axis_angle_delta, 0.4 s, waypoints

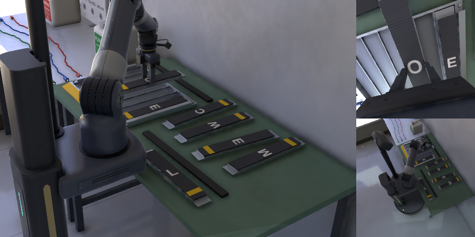R 453 394 92, 0 0 -100, 1 -100 0, 49. Base. Camera -525 -1282 1026, 48 72 -50, 83 -55 2

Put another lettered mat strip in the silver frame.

position: -1.6 0.0 -0.8; rotation: 0.17 -0.99 0.00 0.7; gripper: 4.0
base: 0.0 0.0 0.0
